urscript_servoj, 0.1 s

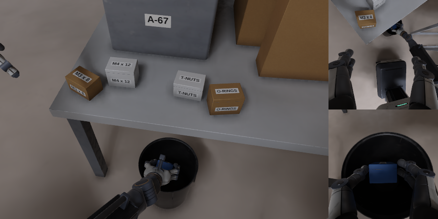R joints -10 55 254 50 -13 32, 756 2 291, 67 30 -68, 40 -91 0, 63, tips 0 -41 145, 12 40 147, -12 39 147. L joints 20 117 44 18 -105 72, 505 262 825, 27 -21 -94, -9 -98 20, 126, tips 0 75 145, 12 -74 147, -12 -74 147. Torso joints 336. Camera 433 -297 1193, 45 43 -78, 69 -73 0
servoj([-0.1811, 0.9573, 0.254, 0.8742, -0.2268, 0.5507]) # right
rq_move(127) # right
set_thumb([0.000, -0.041, 0.145]) # right
set_index([0.012, 0.040, 0.147]) # right
set_middle([-0.012, 0.039, 0.147]) # right
servoj([0.3553, 2.0384, 0.044, 0.3090, -1.8388, 1.2633]) # left
rq_move(0) # left
set_thumb([0.000, 0.075, 0.145]) # left
set_index([0.012, -0.074, 0.147]) # left
set_middle([-0.012, -0.074, 0.147]) # left
set_torso([0.336])

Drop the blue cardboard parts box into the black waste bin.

servoj([-0.1812, 0.9612, 0.251, 0.8649, -0.2288, 0.5605]) # right
rq_move(111) # right
set_thumb([0.000, -0.046, 0.145]) # right
set_index([0.012, 0.045, 0.147]) # right
set_middle([-0.012, 0.044, 0.147]) # right
